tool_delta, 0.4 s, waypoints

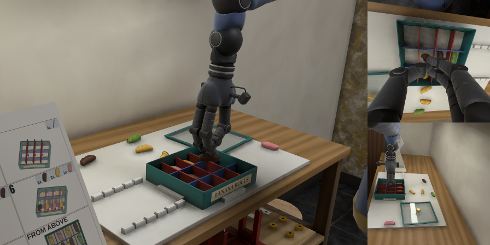R 88 433 1027, -7 99 -8, -67 -11 -73, 0, tips 0 -3 174, 15 5 176, -15 5 176. Base. Camera 533, 2 34 94, 100 -5 0

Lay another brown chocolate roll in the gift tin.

R499494545501500502500t500507497i500493497m500494497 B500500500
